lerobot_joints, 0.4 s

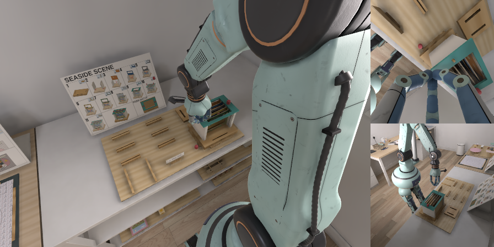R joints 8 13 124 -16 34 75, 393 -95 208, 6 -17 -98, 34 -92 18, 0, tips 0 -7 147, 7 4 147, -6 4 147. Torso joints 311. Base. Head -30 52. Camera 35 173 756, 53 -30 -79, -50 -87 0
{"j1.pos": 7.8, "j2.pos": 12.6, "j3.pos": 124.4, "j4.pos": -15.6, "j5.pos": 34.0, "j6.pos": 75.0, "grip.pos": 0, "thumb_x.pos": 0.0, "thumb_y.pos": -6.9, "thumb_z.pos": 147.0, "index_x.pos": 6.9, "index_y.pos": 4.1, "index_z.pos": 146.8, "middle_x.pos": -6.1, "middle_y.pos": 4.1, "middle_z.pos": 147.2, "t1.pos": 310.8, "forward.pos": 0.0, "left.pos": 0.0, "turn_left.pos": 0.0, "pan.pos": -29.7, "tilt.pos": 52.4}

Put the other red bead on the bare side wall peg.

{"j1.pos": 6.3, "j2.pos": 13.6, "j3.pos": 125.7, "j4.pos": -16.6, "j5.pos": 32.7, "j6.pos": 82.8, "grip.pos": 4, "thumb_x.pos": 0.0, "thumb_y.pos": -14.7, "thumb_z.pos": 146.1, "index_x.pos": 12.9, "index_y.pos": 7.1, "index_z.pos": 145.8, "middle_x.pos": -12.1, "middle_y.pos": 7.1, "middle_z.pos": 146.2, "t1.pos": 310.8, "forward.pos": -0.1, "left.pos": -0.1, "turn_left.pos": 0.0, "pan.pos": -29.7, "tilt.pos": 52.4}
